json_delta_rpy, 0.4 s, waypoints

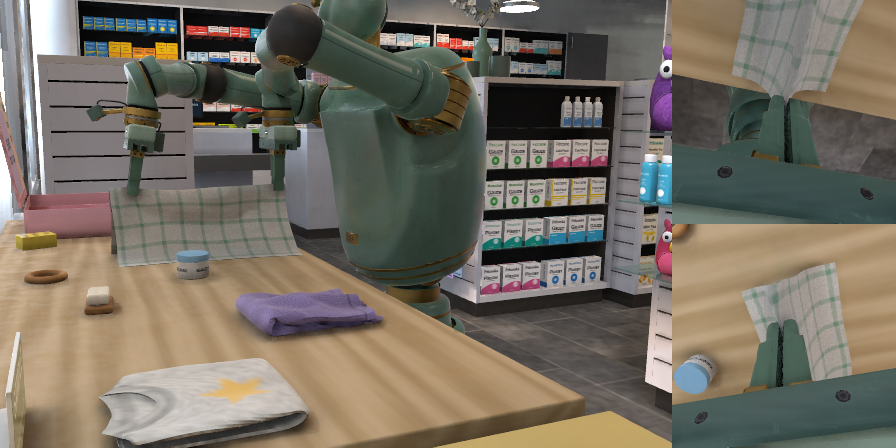R 618 -13 137, 16 1 -99, -6 -100 -2, 2. L 331 1 137, 1 0 -100, -4 -100 0, 3. Base. Camera 794 1306 267, -41 -90 -15, -91 41 1

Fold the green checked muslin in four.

{"right": {"position": {"x": 0.1, "y": 23.1, "z": 33.7}, "rotation": {"roll": -0.1, "pitch": -3.4, "yaw": 0.0}, "grip": 0.00}, "left": {"position": {"x": 0.3, "y": 23.1, "z": 33.2}, "rotation": {"roll": 0.2, "pitch": 0.2, "yaw": 0.0}, "grip": 0.05}, "base": {"forward": 0.0, "left": -0.1, "turn_left": 0.0}}
